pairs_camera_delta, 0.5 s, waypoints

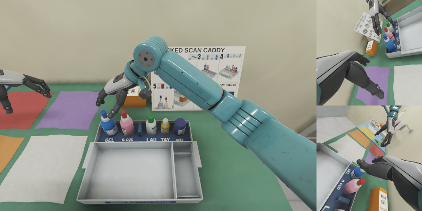R -122 4 492, 0 66 75, -99 -13 11, 46, tips 70 64 104, 25 126 113, 4 123 123. L -422 -13 476, 0 66 75, -76 49 -42, 95, tips 15 8 124, 21 -102 125, 4 -102 125. Base. Head 0 49. Camera 577, 0 -66 -75

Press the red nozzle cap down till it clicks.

R: position x=+0 y=+0 z=+0 grip=-39 thumb thumb_x=-13 thumb_y=+22 thumb_z=-19 index index_x=-7 index_y=-23 index_z=+11 middle middle_x=+0 middle_y=-23 middle_z=-1 | L: thumb thumb_x=+0 thumb_y=+0 thumb_z=+0 index index_x=+0 index_y=+0 index_z=+0 middle middle_x=+0 middle_y=+0 middle_z=+0 | base forward=+0 left=+0 turn_left=+0.0 | head pan=-0.2 tilt=+0.0
